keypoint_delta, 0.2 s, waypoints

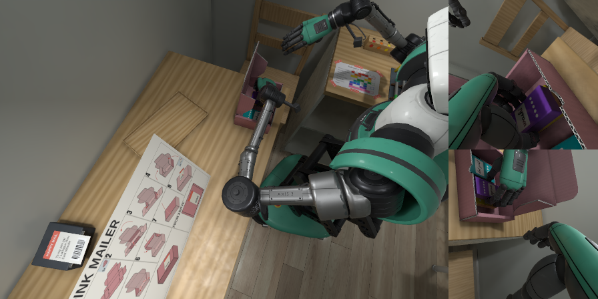R 305 601 679, -22 89 39, -90 -3 -43, 96, tips 15 -13 123, 21 105 124, 4 107 125, -13 107 121, -28 104 103. L 172 727 530, -23 96 17, -34 9 -94, 44, tips 16 -16 125, 21 -74 126, 4 -75 126, -12 -75 122, -27 -70 110. Base. Camera 1570, 2 93 37, 100 -2 0

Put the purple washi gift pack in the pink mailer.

R500500501499502499499500499t501500500i500499500m500500500r500500500l500501500 L504480495495502488504500513t500508500i500490500m500490500r500490500l500486500 B500500500
